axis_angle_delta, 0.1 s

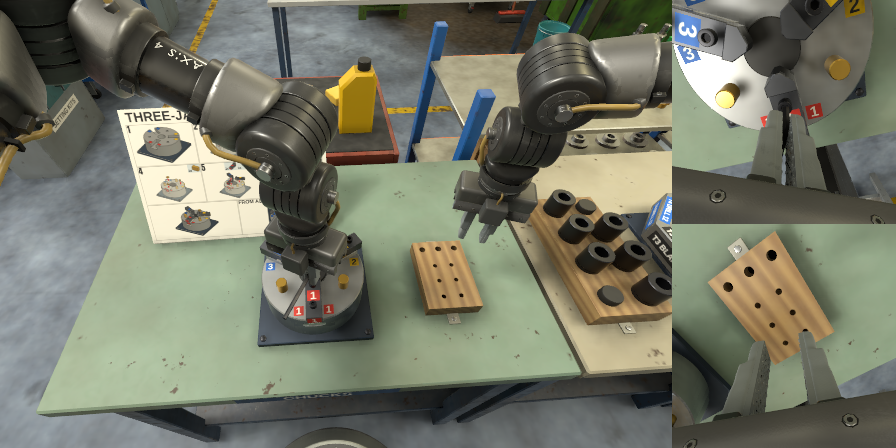R 480 -251 171, 0 0 -100, -29 -96 0, 26. L 402 41 160, 0 0 -100, -42 -91 0, 5. Base. Camera 127 -1 647, 62 0 -78, -1 -100 0

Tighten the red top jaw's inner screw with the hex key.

right position: -0.1 0.0 0.0
left position: -0.1 0.1 0.8; gripper: 0.0
